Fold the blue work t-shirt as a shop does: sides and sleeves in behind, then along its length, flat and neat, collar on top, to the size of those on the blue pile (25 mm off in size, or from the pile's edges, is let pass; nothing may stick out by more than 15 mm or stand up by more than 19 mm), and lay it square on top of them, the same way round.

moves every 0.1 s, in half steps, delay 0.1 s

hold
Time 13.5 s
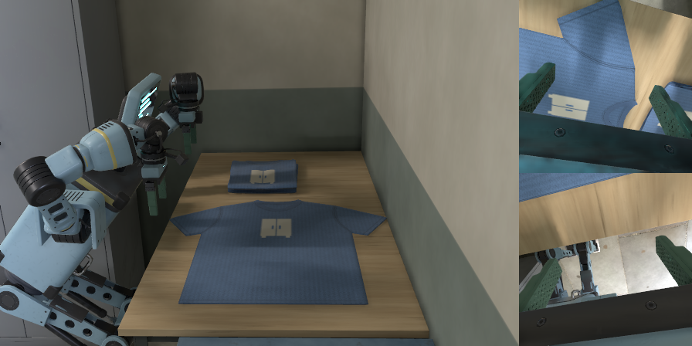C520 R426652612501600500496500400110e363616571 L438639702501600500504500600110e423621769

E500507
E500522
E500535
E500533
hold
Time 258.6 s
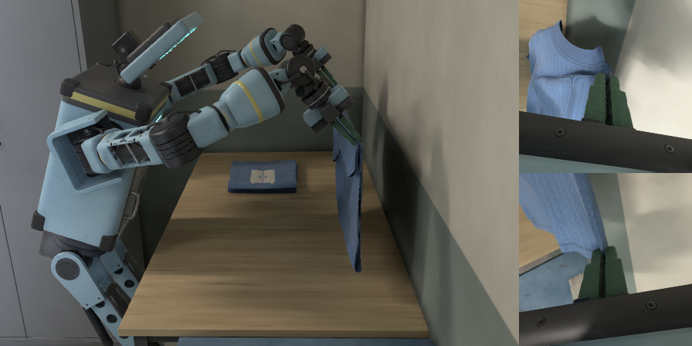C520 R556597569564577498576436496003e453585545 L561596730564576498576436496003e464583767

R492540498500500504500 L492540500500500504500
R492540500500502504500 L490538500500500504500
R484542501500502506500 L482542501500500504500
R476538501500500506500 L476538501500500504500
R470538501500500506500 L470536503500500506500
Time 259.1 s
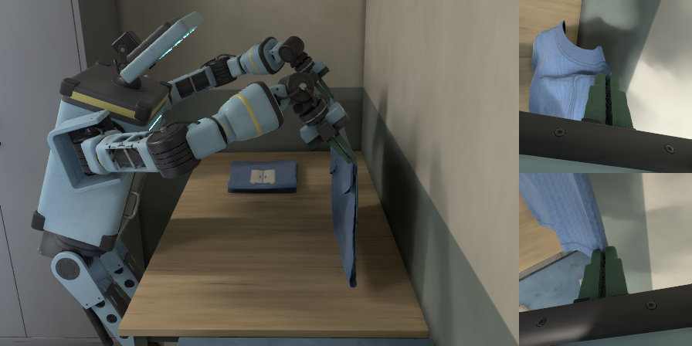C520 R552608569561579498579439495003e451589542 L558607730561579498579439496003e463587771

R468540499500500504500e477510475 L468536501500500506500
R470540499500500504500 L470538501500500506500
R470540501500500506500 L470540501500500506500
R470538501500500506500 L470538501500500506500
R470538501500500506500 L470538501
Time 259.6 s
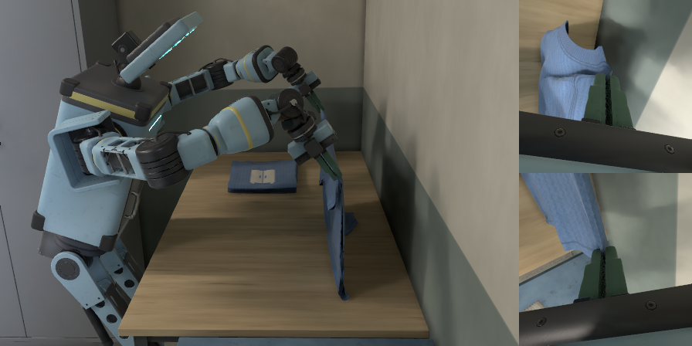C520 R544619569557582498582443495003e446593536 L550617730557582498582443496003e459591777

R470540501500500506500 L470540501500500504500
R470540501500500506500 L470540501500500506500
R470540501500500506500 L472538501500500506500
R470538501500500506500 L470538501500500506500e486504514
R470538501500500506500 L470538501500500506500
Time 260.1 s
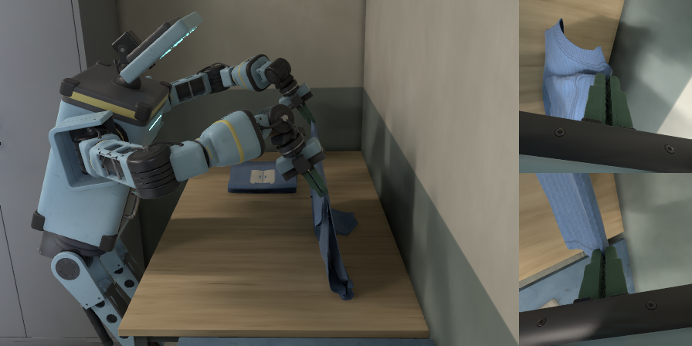C520 R536630569553585498585447495003e442597532 L542628731553585499585447496003e456596781

R470538501500500506500 L470536501500502506500
R470536501 L470534503
R470528501500500504500 L470526501500500504500
R468522501500500504500 L468524501
R468524501500500504500 L468524501500500504500
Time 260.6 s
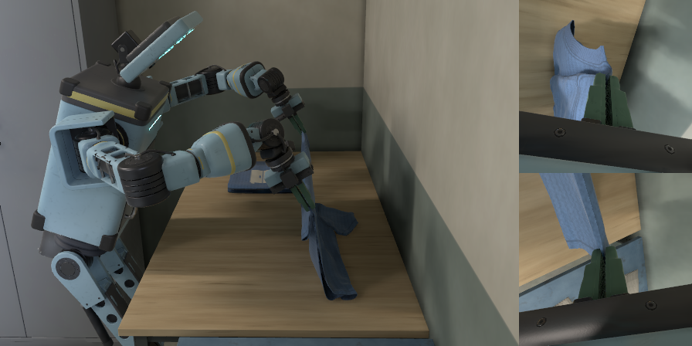C520 R528638570549587498587451495003e437601528 L534637731550587498587450495003e452598786

R468524501500500504500 L468524503500500504500
R470524501500500504500 L470524501500500504500
R468524501500500504500 L470524501500500504500
R468524501500500506500 L468524501500500504500
R468524501 L468524501500500504500
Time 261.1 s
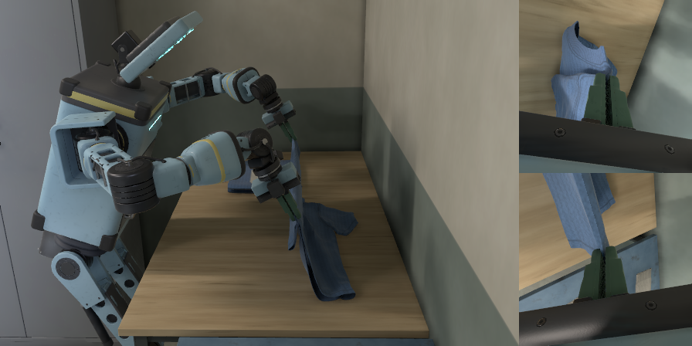C520 R519645570546589498588454495003e432603525 L525644731547588498588453495003e448601789

R468526501500500504500 L468524501500500506500
R468528501500500504500 L468526501
R468530501 L468530501
R468532501500500502500e480502491 L468532501500500502500
R468532501500500502500 L466532501
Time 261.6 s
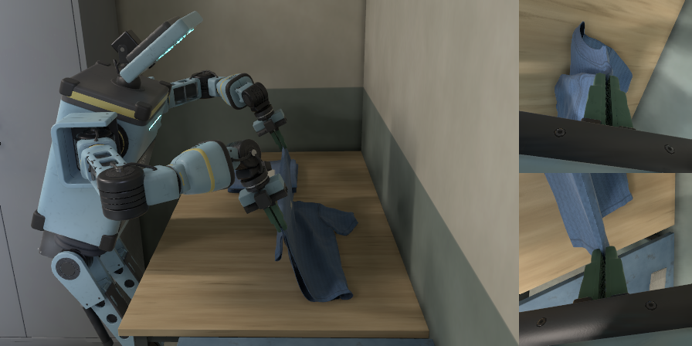C520 R511653570544590498590456495003e427605522 L517651732544590499590456495003e444603792

R466532501500500502500 L466532503500500502500
R466532501500500504500 L466532501500500504500e486504508
R468532501 L468532501e486502508
R468534501 L468532501500500502500
R466532501500500502500 L466534501
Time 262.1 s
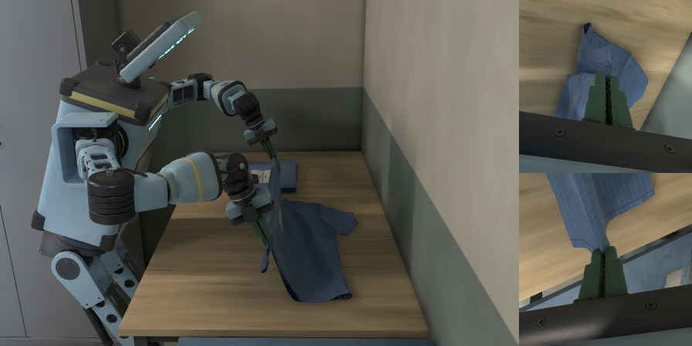C520 R502662571542591498591458495003e421607520 L508660732542591499591458495003e440605795

R466532501500500504500 L466532503500500502500
R468532501 L466532501500500504500
R466534501 L468532501
R466532501500500502500 L468532501
R466532501500500504500 L466532501500500502500
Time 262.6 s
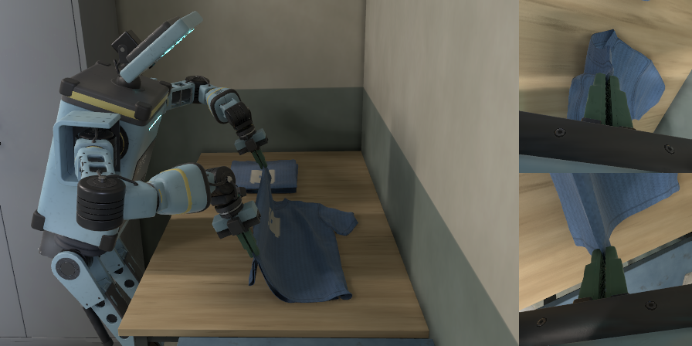C520 R493671571541591499591459495003e415609518 L499669732541591499591459495003e435609798

R468532501 L466532501
R468534501 L466532501500500502500
R466532501500500502500 L466534501500500504500
R466532501500500504500 L468532501
R466532501 L468532501
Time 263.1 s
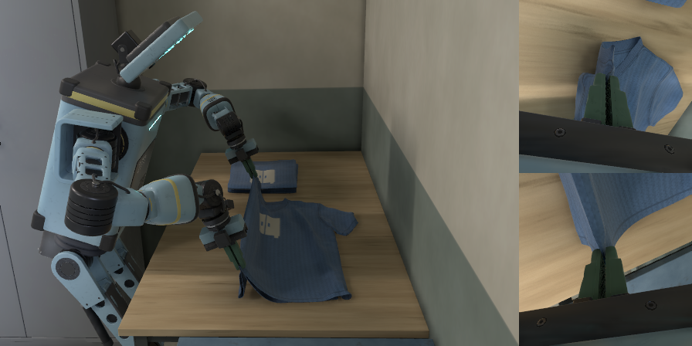C520 R484679571539592499592461495003e411611517 L490678733539592499592461495003e431612799

R468532499500500504500 L466532503500500502500
R466532501 L466532501500500504500
R466532501 L466534501
R466534501500500502500 L466534501500500504500
R468532501 L468532501
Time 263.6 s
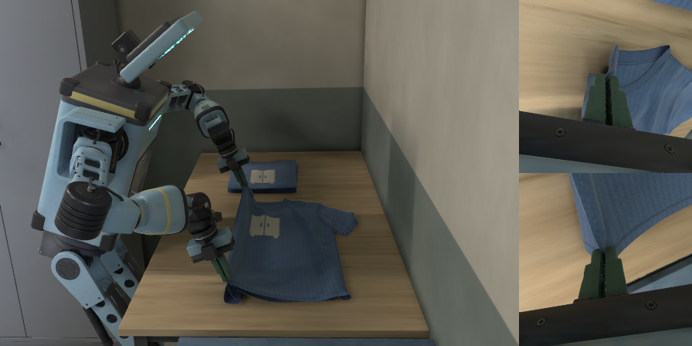C520 R475688571537593499593463495003e407612516 L480687733537593499593463495003e428615801

R468532501500500504500 L468532501
R466532501 L466532501500500502500
R468532501 L466532501
R468530501498502502500 L468532501500500504500e496506502
R474522501 L474522501e498502500
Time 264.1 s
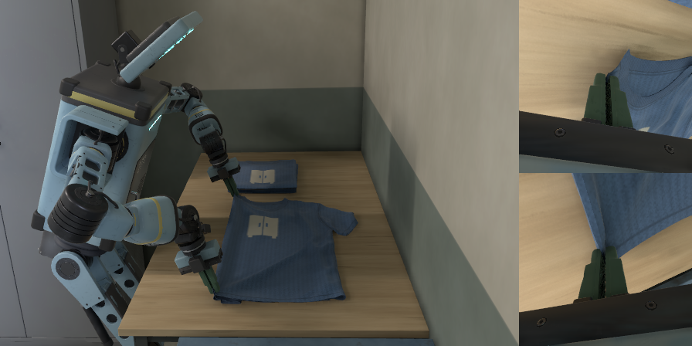C520 R466697572535594499594465495003e404614516 L472696733535594499594465495003e425618801

R482514501 L482512501e498502500
R484510499 L484510503
R482512501 L484512501
R484508501 L484510501
R486510500 L484510501
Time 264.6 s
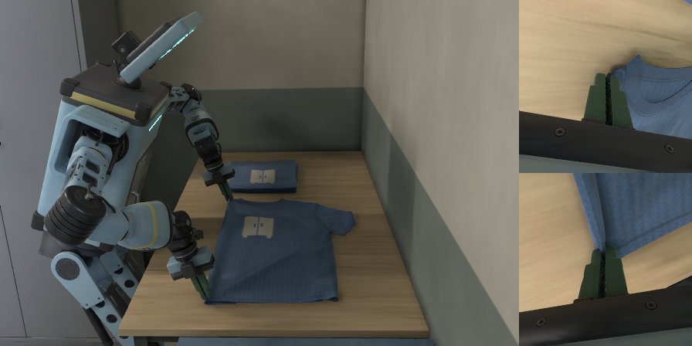C520 R461701572534594498594466495003e402615516 L467700733534594499594466495003e424618802

R492506500
hold
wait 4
R502500498
hold
hold
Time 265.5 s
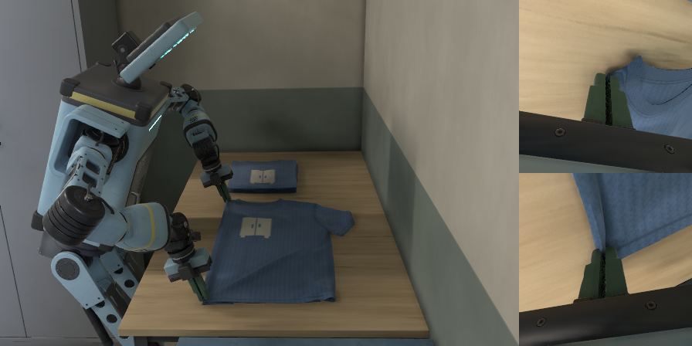C520 R459702572534594498594466495003e402615516 L465701734534594499594466495003e424619802

hold
R498500500502500500510 L498500502502502500510
R496502500502500502500 L496502502502502502511
R496502502 L494502502
R496500502500498502505 L496502500500500502504
R496500502500498502500 L496500500500500502500
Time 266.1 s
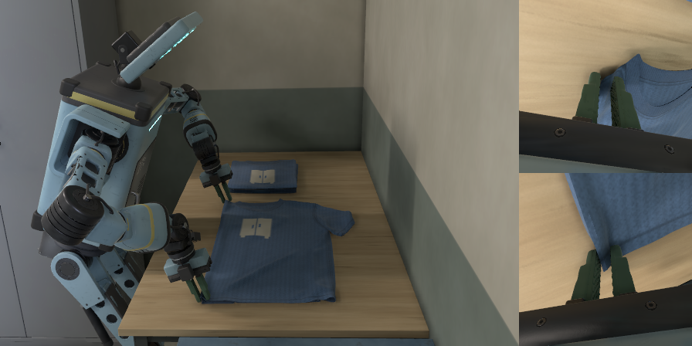C520 R459702572534594499594466494013e401615516 L465701734534594499594466494014e423619802

R496502500500500504504 L496500500500500504504
R496502500 L496500500
R494500500500500502500 L496502500500500502500
R486500500500500506500 L488502500500500506500
R480500501500500512500 L480500501500500512500
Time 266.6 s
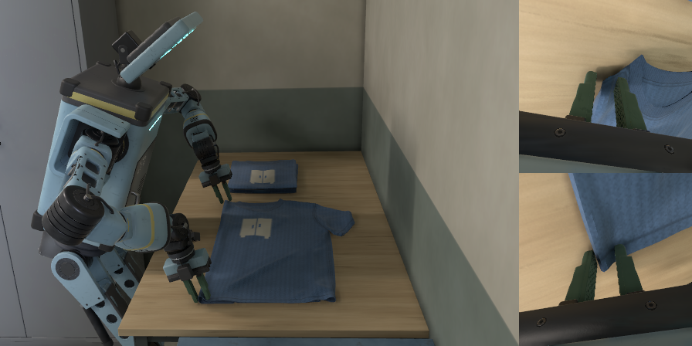C520 R458702572531595499595469495022e401614516 L463701734531595499595469494022e423619802

R480500501500500512500 L478500501500500512500
R480500501500500512500 L480500501500500512500
R478500501500500514500 L478500501500500514500
R478500501500500514500 L478500501500500514500
R478500501500500512500 L478500501500500512500
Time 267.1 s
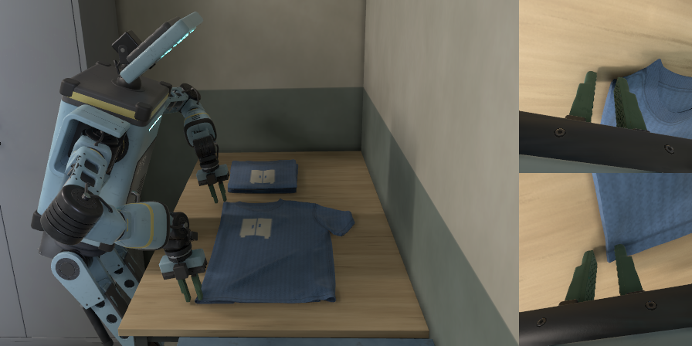C520 R452702572520598500598480495022e401614516 L458701734520598500598480494022e423618802

R480498501500500512500 L480498501500500512500
R486486500500500514500 L488486498500500514500
R496474502501500516503 L496474500500500514503
R500468502501500516500 L502468500501500516500
R500468500501500516500 L502468500501500516500
